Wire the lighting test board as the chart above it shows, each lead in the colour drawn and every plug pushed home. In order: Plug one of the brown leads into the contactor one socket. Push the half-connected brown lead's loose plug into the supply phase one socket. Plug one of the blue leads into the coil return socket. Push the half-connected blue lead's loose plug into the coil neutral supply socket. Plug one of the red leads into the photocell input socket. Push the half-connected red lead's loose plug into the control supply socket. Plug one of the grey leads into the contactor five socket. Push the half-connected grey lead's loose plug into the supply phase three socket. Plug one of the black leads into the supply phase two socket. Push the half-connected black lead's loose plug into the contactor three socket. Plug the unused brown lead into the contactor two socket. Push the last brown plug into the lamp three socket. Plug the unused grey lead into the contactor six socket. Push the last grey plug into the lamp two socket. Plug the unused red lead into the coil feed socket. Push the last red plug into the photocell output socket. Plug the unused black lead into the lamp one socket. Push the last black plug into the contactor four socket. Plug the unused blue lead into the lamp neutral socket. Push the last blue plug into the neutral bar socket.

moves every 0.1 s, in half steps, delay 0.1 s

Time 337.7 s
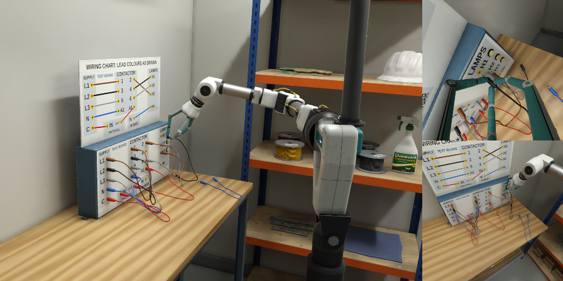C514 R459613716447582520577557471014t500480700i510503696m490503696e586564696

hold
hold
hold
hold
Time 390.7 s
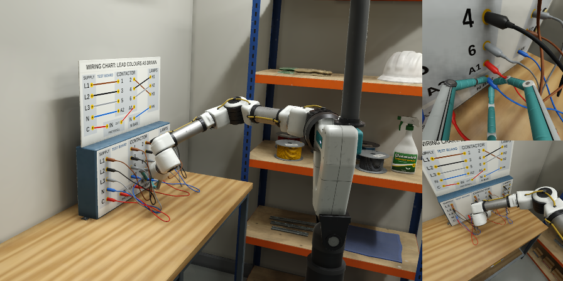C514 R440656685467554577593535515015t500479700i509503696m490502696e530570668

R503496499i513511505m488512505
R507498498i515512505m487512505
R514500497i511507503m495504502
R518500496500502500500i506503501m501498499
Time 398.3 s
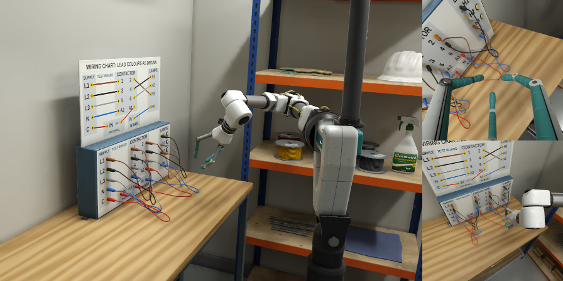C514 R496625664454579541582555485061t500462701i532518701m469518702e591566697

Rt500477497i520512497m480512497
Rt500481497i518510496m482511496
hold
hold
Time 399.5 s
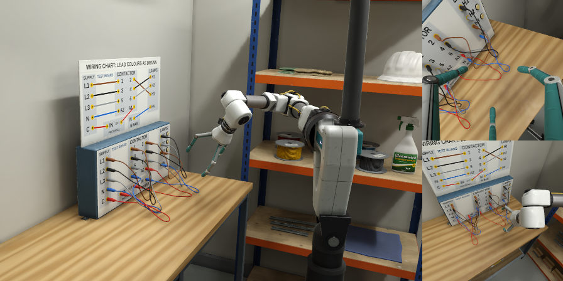C514 R496625664454579541582555485134t500426700i564537699m436537699e591566697

done
